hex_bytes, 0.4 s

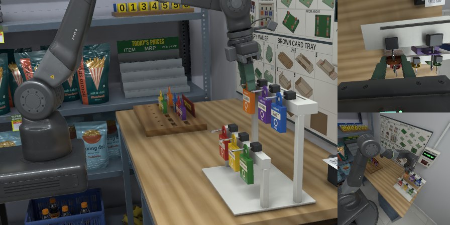R 205 240 1110, 16 99 3, 19 0 -98, 31. Base. Camera 504, -1 27 96, 100 6 0

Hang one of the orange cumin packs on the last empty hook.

85380284780080080090D800800800
